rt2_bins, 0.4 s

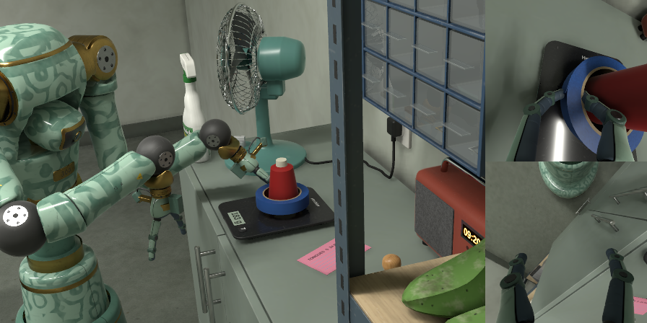R 356 -41 78, 0 0 -100, 0 100 0, 83, tips 0 -50 96, 0 49 97. L 397 292 48, 60 31 -74, 69 -66 29, 12, tips 0 18 96, 0 -5 97. Camera 1055 -875 687, -49 78 -39, 86 50 -8

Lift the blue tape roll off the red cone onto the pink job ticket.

0 128 128 128 128 128 128 0 128 128 128 128 128 128 128 127 185 128 127 128 255 128 128 128 128 128 128
